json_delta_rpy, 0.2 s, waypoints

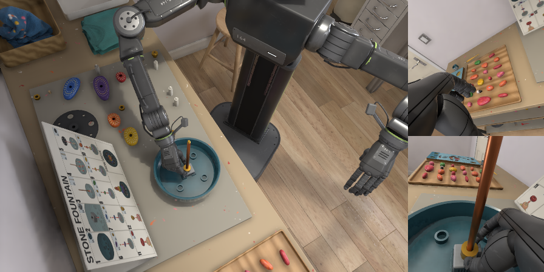R 527 2 60, -26 43 -87, 84 54 2, 9, tips 11 25 104, 13 55 104, 6 38 53, -8 36 47, -18 36 43. L 379 424 324, 0 0 -100, -100 0 0, 81, tips 13 10 103, 18 -89 104, 3 -90 105, -11 -90 102, -24 -88 86. Base. Camera 884 227 1068, -43 -21 -88, -55 83 7

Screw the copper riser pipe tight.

{"right": {"position": {"x": -1.9, "y": 2.2, "z": 0.9}, "rotation": {"roll": 0.0, "pitch": 0.1, "yaw": -1.5}, "thumb": {"thumb_x": 0.0, "thumb_y": -1.0, "thumb_z": 0.0}, "index": {"index_x": -1.0, "index_y": 0.0, "index_z": 0.0}, "middle": {"middle_x": 0.0, "middle_y": -0.2, "middle_z": 0.4}, "ring": {"ring_x": -0.1, "ring_y": -0.7, "ring_z": 0.6}, "little": {"little_x": 0.0, "little_y": -1.1, "little_z": 1.1}}, "left": {"position": {"x": -0.4, "y": 1.2, "z": 0.0}, "rotation": {"roll": 0.0, "pitch": -0.1, "yaw": 0.0}}}
